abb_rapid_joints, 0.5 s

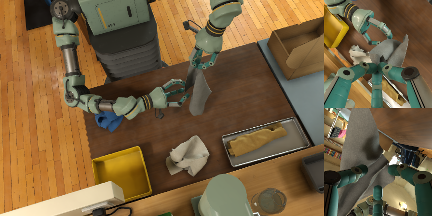R joints 58 13 -59 86 127 -55 -130, 488 177 947, -13 97 -18, -99 -14 0, 40, tips 0 -28 147, 24 14 147, -24 14 146. L joints 125 45 -97 85 162 -114 64, 503 227 1145, 8 -33 -94, -94 28 -18, 2, tips 0 7 145, 7 -6 145, -7 -7 146. Torso joints 280. Base. Camera 1003 17 1953, -42 5 -91, 27 96 -7
T_ROB_R: MoveAbsJ [57.8,12.8,-58.8,86.1,127.0,-55.3,-130.1], vmax, fine, tool0;
T_ROB_R: g_MoveTo 39.6;
T_ROB_R: Set_thumb [0.0,-28.2,146.7];
T_ROB_R: Set_index [23.9,13.8,146.8];
T_ROB_R: Set_middle [-24.0,13.8,146.4];
T_ROB_L: MoveAbsJ [125.2,45.3,-96.7,84.7,162.1,-114.4,64.3], vmax, fine, tool0;
T_ROB_L: g_MoveTo 1.6;
T_ROB_L: Set_thumb [0.0,7.2,145.2];
T_ROB_L: Set_index [6.6,-6.4,145.3];
T_ROB_L: Set_middle [-7.3,-6.8,146.0];
Set_torso [280.2];
Set_base [0.0,0.0,0.0];

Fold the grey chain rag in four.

T_ROB_R: MoveAbsJ [57.9,10.3,-59.4,84.8,125.0,-54.2,-129.6], vmax, fine, tool0;
T_ROB_R: g_MoveTo 40.1;
T_ROB_R: Set_thumb [0.0,-28.3,146.7];
T_ROB_R: Set_index [24.2,13.9,146.9];
T_ROB_R: Set_middle [-24.2,13.9,147.0];
T_ROB_L: g_MoveTo 0.1;
T_ROB_L: Set_thumb [0.0,-4.0,138.6];
T_ROB_L: Set_index [2.3,-1.5,142.2];
T_ROB_L: Set_middle [-1.9,-0.8,142.3];
Set_base [0.0,-0.1,0.0];
